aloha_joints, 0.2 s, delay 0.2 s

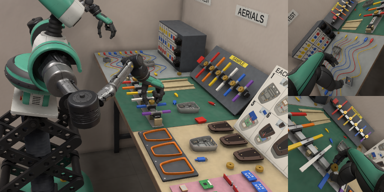R joints 64 79 -44 135 67 -71 40, 462 -222 75, 0 -1 -100, 97 26 -1, 32, tips 15 24 124, 24 71 125, 6 70 125, -10 40 66, -21 39 59. L joints 117 108 -79 105 109 -81 -27, 399 500 174, 0 1 -100, -90 43 0, 50, tips 15 -14 125, 24 -79 125, 7 -80 125, -10 -40 66, -21 -39 59. Torso joints 158. Base. Camera 64 -1384 670, 27 86 -42, 96 -28 4
[2.041, 1.893, -1.380, 1.826, 1.901, -1.411, -0.473, 0.52, 0.015, -0.014, 0.125, 0.024, -0.079, 0.125, 0.007, -0.080, 0.125, -0.010, -0.040, 0.066, -0.021, -0.039, 0.059, 1.125, 1.378, -0.770, 2.364, 1.162, -1.247, 0.703, 0.33, 0.015, 0.024, 0.124, 0.024, 0.071, 0.125, 0.006, 0.070, 0.125, -0.010, 0.040, 0.066, -0.021, 0.039, 0.059, 0.158, 0.000, 0.000, 0.000]

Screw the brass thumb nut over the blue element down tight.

[2.041, 1.892, -1.381, 1.825, 1.901, -1.411, -0.473, 0.52, 0.015, -0.014, 0.125, 0.024, -0.079, 0.125, 0.007, -0.080, 0.125, -0.010, -0.040, 0.066, -0.021, -0.039, 0.060, 1.099, 1.341, -0.724, 2.099, 1.752, -1.171, -0.396, 0.35, 0.015, 0.023, 0.124, 0.024, 0.070, 0.125, 0.007, 0.071, 0.125, -0.010, 0.041, 0.066, -0.021, 0.039, 0.060, 0.158, 0.000, 0.000, 0.000]
